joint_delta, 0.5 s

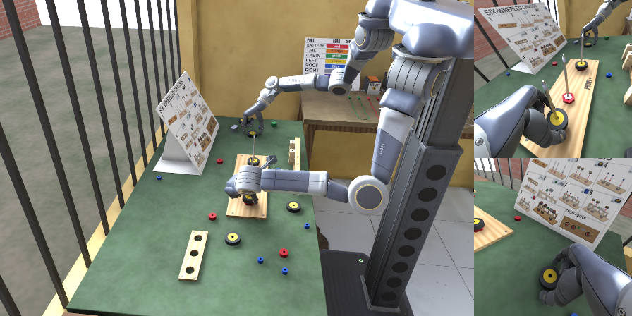R joints 71 40 -65 50 85 -63 -50, 487 -375 18, -9 42 -90, 96 26 3, 41, tips 15 8 124, 15 84 126, 6 43 74, -10 40 66, -22 39 59. L joints 50 31 -67 68 72 -66 -40, 470 121 39, -28 -31 -91, -71 71 -3, 32, tips 16 -12 125, 15 -74 126, 6 -45 63, -10 -43 56, -22 -42 51. Torso joints 680. Base. Camera 424 1051 776, 8 -84 -53, -99 -10 1

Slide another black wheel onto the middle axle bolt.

R497499501495500503495490t499507500i500491500m500500500r500500500l500500500 L499501501499501500500508t499503500i500489500m500500507r500503508l501503506 B500500500
